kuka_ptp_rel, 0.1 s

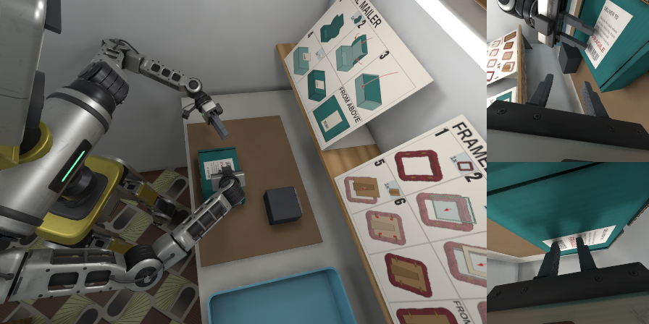R joints 52 -12 -67 58 77 -68 -62, 380 231 95, -26 62 -74, -90 -43 -4, 29. L joints -58 49 37 120 129 -34 0, 340 343 172, 75 -56 -34, -17 33 -93, 50. Torso joints 449. Base. Camera 467 -126 865, -4 48 -88, 96 25 10

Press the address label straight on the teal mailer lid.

R: PTP_REL {A1 -0.09, A2 -0.24, A3 0.02, A4 -0.75, A5 0.06, A6 0.16, A7 -0.56}
L: PTP_REL {A1 0.11, A2 0.08, A3 -0.09, A4 -0.13, A5 0.04, A6 -0.02, A7 0.00}
